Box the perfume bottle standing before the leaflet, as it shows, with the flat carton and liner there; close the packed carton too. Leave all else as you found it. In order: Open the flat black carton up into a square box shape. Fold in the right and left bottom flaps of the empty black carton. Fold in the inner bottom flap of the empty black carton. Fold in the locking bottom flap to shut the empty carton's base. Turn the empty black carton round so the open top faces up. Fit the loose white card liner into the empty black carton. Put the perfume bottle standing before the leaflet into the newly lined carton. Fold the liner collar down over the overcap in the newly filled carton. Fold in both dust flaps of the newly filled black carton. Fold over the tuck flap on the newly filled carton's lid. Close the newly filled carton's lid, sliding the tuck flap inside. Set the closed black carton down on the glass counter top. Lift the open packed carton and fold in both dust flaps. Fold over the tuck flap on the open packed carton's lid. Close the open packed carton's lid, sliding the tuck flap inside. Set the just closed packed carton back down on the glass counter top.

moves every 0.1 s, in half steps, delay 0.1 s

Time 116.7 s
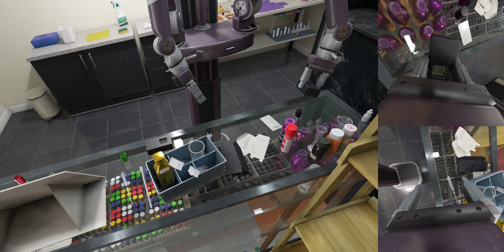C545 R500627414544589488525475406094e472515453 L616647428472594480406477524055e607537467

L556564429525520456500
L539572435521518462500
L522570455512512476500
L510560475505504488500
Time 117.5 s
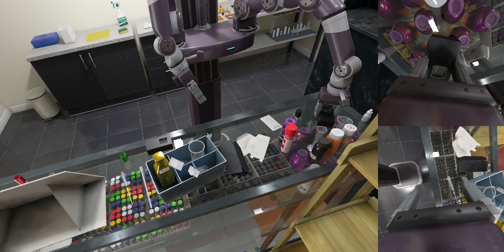C545 R500627415544589488525476406094e472515453 L628669412500600500407500536055e604559452

L498500501
hold
L499500503500500500519
hold
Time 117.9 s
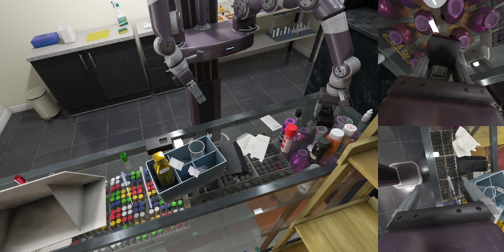C545 R500627415544589488525476406094e472515453 L628669412500600500407500536055e604560452

hold
hold
L498494501
L498472501
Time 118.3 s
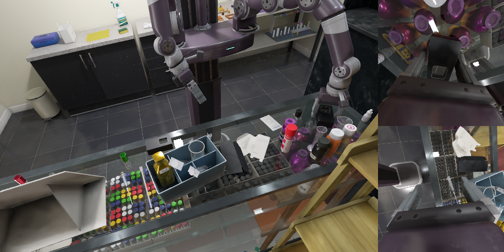C545 R500627415544589488525476406094e472515453 L628669412500600500407500536074e604560452

L499448503
L498430514
L499424530
L501426542
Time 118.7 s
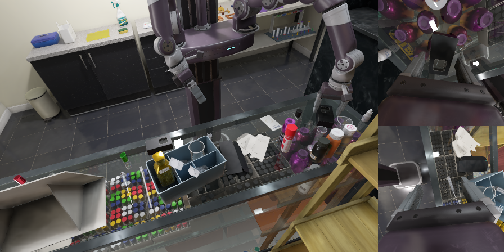C545 R500627414544589488525476406094e472515453 L628659413500600499407500536074e602548456

L502432548
L501444546
R498498501 L499460538
L500478522
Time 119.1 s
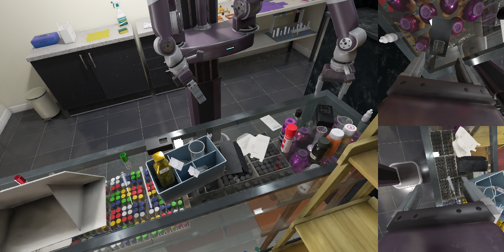C545 R500627415544589488525476406094e472515453 L629646422500600499407501536074e601537462

hold
hold
hold
hold
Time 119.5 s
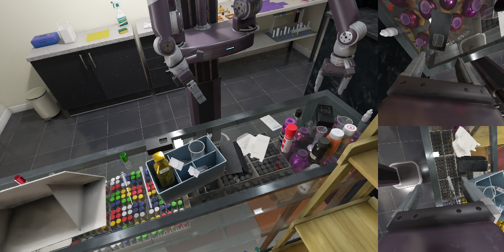C545 R500627414544589488525476406094e472515453 L629644424500600500407500536074e601536463

hold
hold
hold
hold
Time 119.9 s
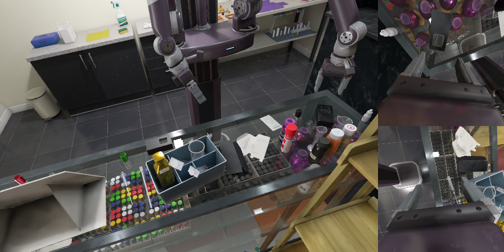C545 R499627415544589488525476406094e472515453 L629644424500600500407500536074e601536463

hold
hold
hold
hold
